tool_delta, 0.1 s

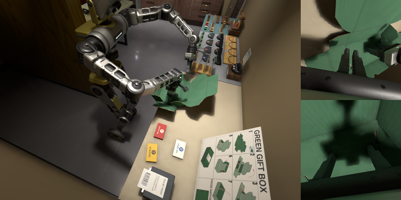R 160 740 623, 0 100 0, -36 0 -93, 75. L 287 630 783, -7 85 -52, -62 -45 -64, 8. Base. Camera 1574, 1 78 63, 100 -2 0

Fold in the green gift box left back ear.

R500500507500500500499 L506478498501503482501 B500500500
